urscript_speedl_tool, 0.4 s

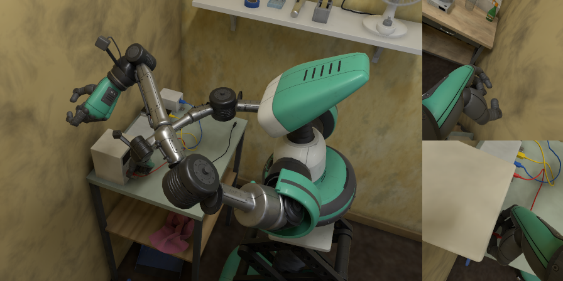R -232 1065 946, -43 88 -18, 34 35 87, 1, tips 15 36 106, 18 59 109, 7 45 63, -11 43 56, -22 42 51. L -318 608 755, -86 46 24, 5 -39 92, 14, tips 17 -27 107, 17 -67 108, 6 -44 74, -10 -40 66, -22 -39 60. Base. Camera 1901, 4 68 73, 100 -6 0

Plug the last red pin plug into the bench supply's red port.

speedl(in_tool([-0.041, 0.000, -0.008, -0.06, -0.08, 0.19]), a=5) # right
rq_move(227) # right
set_thumb([0.004, -0.013, 0.000]) # right
set_index([-0.003, 0.011, -0.001]) # right
set_middle([0.000, -0.002, 0.017]) # right
set_ring([-0.001, -0.003, 0.012]) # right
set_little([0.000, -0.004, 0.012]) # right
speedl(in_tool([0.000, 0.000, 0.000, 0.00, 0.00, 0.00]), a=5) # left
rq_move(218) # left
set_thumb([0.000, 0.000, 0.000]) # left
set_index([0.000, 0.000, 0.000]) # left
set_middle([0.000, 0.000, 0.000]) # left
set_ring([0.000, 0.000, 0.000]) # left
set_little([0.000, 0.000, 0.000]) # left
set_base([-0.001, 0.000, 0.000])
